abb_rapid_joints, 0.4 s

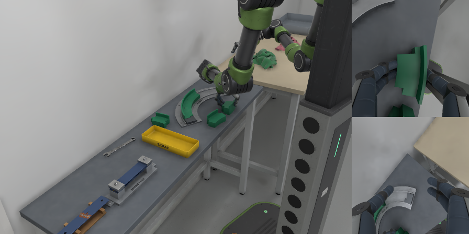R joints 30 2 102 66 -80 80, 579 -327 203, 59 13 -80, -35 -85 -40, 70, tips 0 -44 146, 12 43 146, -12 43 146. L joints -24 12 71 47 -106 45, 415 -64 38, -4 -33 -94, -91 -37 17, 49, tips 0 32 145, 12 -33 147, -12 -34 147. Torso joints 789. Base. Camera -567 1112 880, 66 -55 -52, -65 -76 -3
T_ROB_R: MoveAbsJ [29.8,2.2,101.9,65.5,-80.2,80.0], vmax, fine, tool0;
T_ROB_R: g_MoveTo 70.1;
T_ROB_R: Set_thumb [0.0,-44.2,145.5];
T_ROB_R: Set_index [11.5,43.0,146.5];
T_ROB_R: Set_middle [-11.5,43.0,146.5];
T_ROB_L: MoveAbsJ [-24.3,11.6,70.6,46.9,-105.9,45.2], vmax, fine, tool0;
T_ROB_L: g_MoveTo 48.6;
T_ROB_L: Set_thumb [0.0,32.3,144.8];
T_ROB_L: Set_index [11.5,-32.8,146.6];
T_ROB_L: Set_middle [-11.5,-33.9,146.6];
Set_torso [788.7];
Set_base [0.0,0.0,0.0];

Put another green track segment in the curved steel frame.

T_ROB_R: MoveAbsJ [29.8,2.1,102.0,65.5,-80.3,80.0], vmax, fine, tool0;
T_ROB_R: g_MoveTo 70.3;
T_ROB_R: Set_thumb [0.0,-44.4,145.5];
T_ROB_R: Set_index [11.5,42.6,146.8];
T_ROB_R: Set_middle [-11.5,42.6,146.8];
T_ROB_L: MoveAbsJ [-23.8,7.9,82.3,47.6,-109.2,43.0], vmax, fine, tool0;
T_ROB_L: g_MoveTo 33.9;
T_ROB_L: Set_thumb [0.0,8.5,137.4];
T_ROB_L: Set_index [11.5,-13.3,141.8];
T_ROB_L: Set_middle [-11.5,-12.8,141.8];
